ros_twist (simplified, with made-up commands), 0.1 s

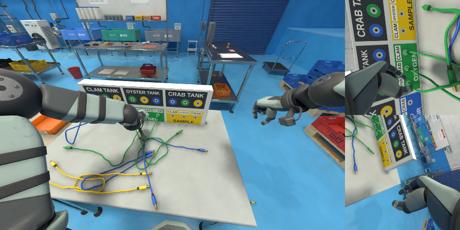R 479 -275 1076, 8 -19 -98, 91 42 -1, 10, tips 13 23 105, 13 56 105, 5 37 63, -8 34 55. L 565 240 925, 32 55 -77, -90 44 -6, 11, tips 12 -23 105, 13 -56 106, 5 -37 62, -8 -34 55. Base. Head 7 41. Camera 137 9 1368, 74 9 -66, 12 -99 0

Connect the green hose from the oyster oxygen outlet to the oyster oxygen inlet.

right_twist: {linear: {x: 0.000, y: 0.000, z: 0.000}, angular: {x: 0.00, y: 0.00, z: 0.00}}
right_gripper: {position: 0.010}
right_thumb: {thumb_x: 0.000, thumb_y: 0.000, thumb_z: 0.000}
right_index: {index_x: 0.000, index_y: 0.000, index_z: 0.000}
right_middle: {middle_x: 0.000, middle_y: 0.000, middle_z: 0.000}
right_ring: {ring_x: 0.000, ring_y: 0.000, ring_z: 0.000}
left_twist: {linear: {x: -0.069, y: -0.060, z: -0.007}, angular: {x: -0.15, y: 0.06, z: 0.84}}
left_gripper: {position: 0.011}
left_thumb: {thumb_x: 0.000, thumb_y: 0.000, thumb_z: 0.000}
left_index: {index_x: 0.000, index_y: 0.000, index_z: 0.000}
left_middle: {middle_x: 0.000, middle_y: 0.000, middle_z: 0.000}
left_ring: {ring_x: 0.000, ring_y: 0.000, ring_z: 0.000}
cmd_vel: {linear: {x: 0.000, y: 0.000}, angular: {z: 0.00}}
head: {pan: 0.00, tilt: 0.00}
